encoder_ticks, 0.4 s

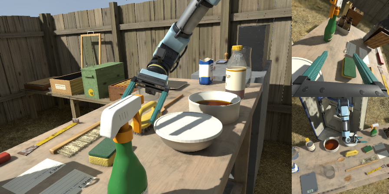R joints 50 34 -6 103 61 78 23, 609 -406 129, 56 64 -52, 82 -49 28, 80. Torso joints 640. Camera 687 107 328, -19 -94 -29, -97 22 -7
2615,2440,1982,3215,2747,2933,2307,80,640

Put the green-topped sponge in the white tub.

2561,2565,1960,2992,2699,2965,2582,80,640
